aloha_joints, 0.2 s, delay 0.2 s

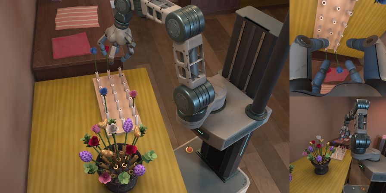R joints -21 108 11 94 -24 63 -20, 316 -346 1068, 19 -17 -97, 69 -68 25, 63, tips 0 -41 158, 40 0 157, 0 41 157, -40 0 157. Torso joints 595. Base. Camera 771 571 1847, -39 -58 -71, -83 56 0
[-0.364, 1.877, 0.188, 1.641, -0.412, 1.098, -0.355, 0.39, 0.000, -0.041, 0.158, 0.040, 0.000, 0.157, 0.000, 0.041, 0.157, -0.040, 0.000, 0.157, 0.595, 0.000, 0.000, 0.000]

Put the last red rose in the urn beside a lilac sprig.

[-0.138, 1.724, 0.362, 1.428, -0.388, 1.118, -0.305, 0.39, 0.000, -0.041, 0.158, 0.041, 0.000, 0.157, 0.000, 0.041, 0.157, -0.041, 0.000, 0.157, 0.595, 0.000, 0.000, 0.000]
